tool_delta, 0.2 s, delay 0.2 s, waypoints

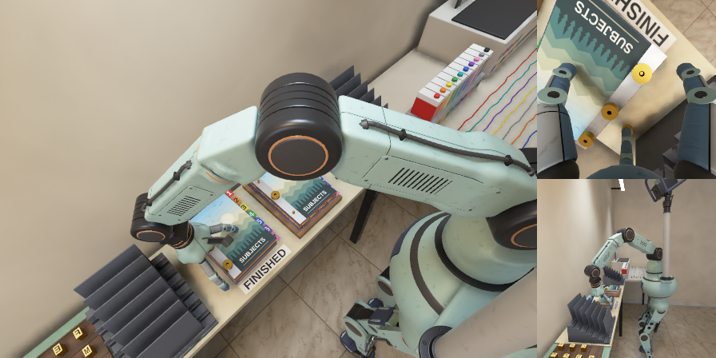R -184 757 294, 25 97 6, -58 20 -79, 142, tips 0 -82 146, 71 41 146, -70 40 146. Base. Camera 803, -5 82 57, 100 6 0

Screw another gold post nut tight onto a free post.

R482503498500501501500t500500500i500500500m498501499 B500500500
